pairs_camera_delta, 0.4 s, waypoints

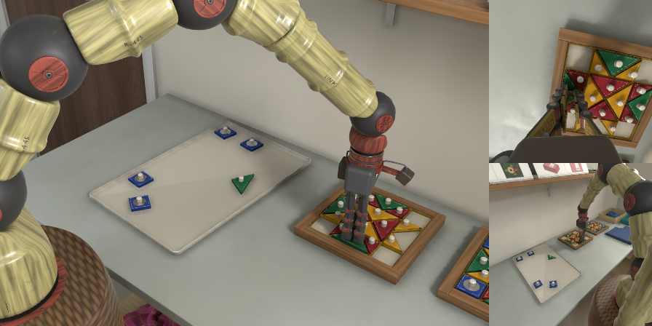R 230 140 1193, -1 83 56, 43 -50 75, 10. Base. Camera 832, 1 -83 -56

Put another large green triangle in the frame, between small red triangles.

position x=+0 y=+3 z=+2 rotation rx=+0.0 ry=+0.1 rz=-0.1 grip=+13 | base forward=+1 left=+0 turn_left=+0.0
